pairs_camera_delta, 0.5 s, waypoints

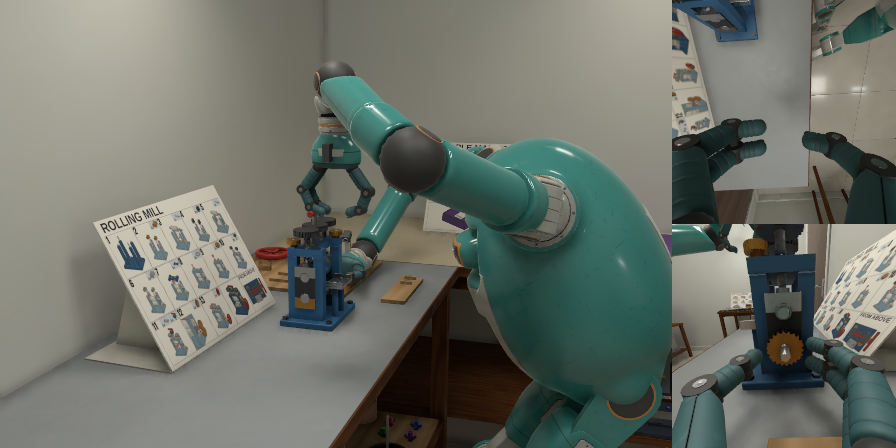R -8 119 1809, -32 18 -93, -95 -7 32, 47, tips 0 -33 145, 12 32 147, -12 31 146. L 1 -13 1416, 1 98 21, 90 8 -42, 34, tips 0 26 130, 12 -25 130, -12 -25 130. Base. Camera 1369, -1 -98 -22

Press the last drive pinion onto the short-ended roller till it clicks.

R: position x=+44 y=-29 z=+130 rotation rx=+9.3 ry=-2.2 rz=+6.0 thumb thumb_x=+0 thumb_y=+0 thumb_z=+0 index index_x=+0 index_y=+0 index_z=+0 middle middle_x=+0 middle_y=+0 middle_z=+0 | L: position x=+0 y=+0 z=+0 grip=+1 thumb thumb_x=+0 thumb_y=+0 thumb_z=+0 index index_x=+0 index_y=+0 index_z=+0 middle middle_x=+0 middle_y=+0 middle_z=+0
